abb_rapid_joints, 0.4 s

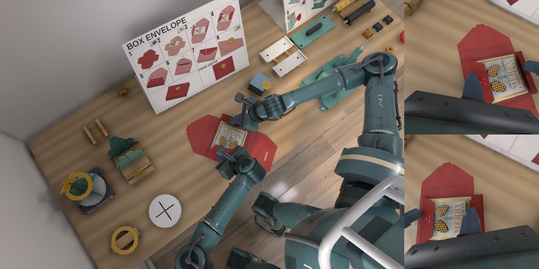R joints 56 78 -82 122 -129 46 39, 432 -298 853, 49 18 -86, 31 -95 -2, 0. L joints 66 -7 -97 90 -148 83 86, 413 -156 847, 54 -15 -83, -28 -96 -1, 0. Torso joints 397. Base. Camera 355 80 1871, 14 -26 -96, -88 -48 0
T_ROB_R: MoveAbsJ [55.7,77.8,-81.7,121.7,-128.6,45.7,38.8], vmax, fine, tool0;
T_ROB_R: g_MoveTo 0.0;
T_ROB_L: MoveAbsJ [66.0,-6.7,-96.9,89.8,-148.1,83.1,85.6], vmax, fine, tool0;
T_ROB_L: g_MoveTo 0.0;
Set_torso [397.1];
Set_base [0.0,0.0,0.0];

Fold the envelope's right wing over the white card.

T_ROB_R: MoveAbsJ [56.0,80.4,-81.3,119.1,-123.3,43.0,32.4], vmax, fine, tool0;
T_ROB_R: g_MoveTo 0.5;
T_ROB_L: MoveAbsJ [65.9,-6.7,-97.0,89.6,-148.0,82.9,85.5], vmax, fine, tool0;
T_ROB_L: g_MoveTo 0.3;
Set_base [0.0,-0.1,0.0];
